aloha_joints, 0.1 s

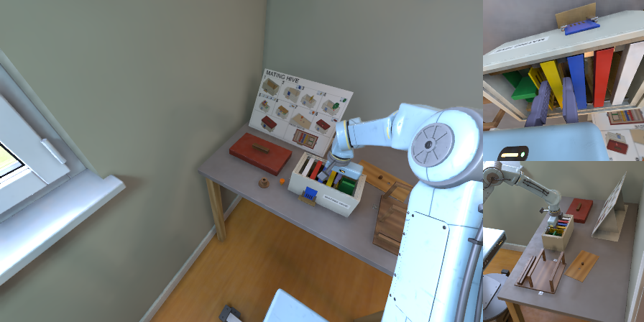R joints -17 37 9 95 -22 56 14, 558 212 90, 1 0 -100, 0 100 0, 21. Torso joints 415. Base. Camera 8 228 640, 59 38 -72, 54 -84 0
[-0.297, 0.638, 0.155, 1.660, -0.386, 0.984, 0.242, 0.29, 0.415, 0.000, 0.000, 0.000]

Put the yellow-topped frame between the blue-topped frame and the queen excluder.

[-0.298, 0.631, 0.156, 1.657, -0.389, 0.996, 0.238, 0.29, 0.415, 0.000, 0.000, 0.000]
